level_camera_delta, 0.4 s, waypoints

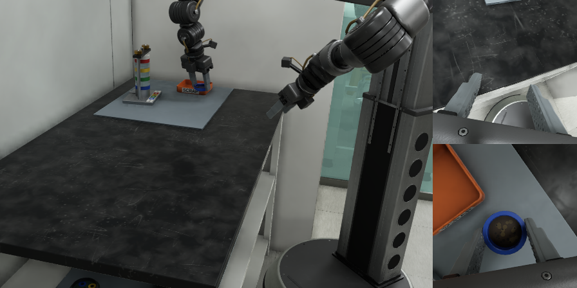R -36 502 1716, 19 95 24, 79 0 -61, 52. L 201 453 1316, -46 76 45, 70 0 72, 62. Base. Camera 1348, 2 39 92, 100 -4 0

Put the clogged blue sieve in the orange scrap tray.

R475500605501502501494 L500499501 B500500500
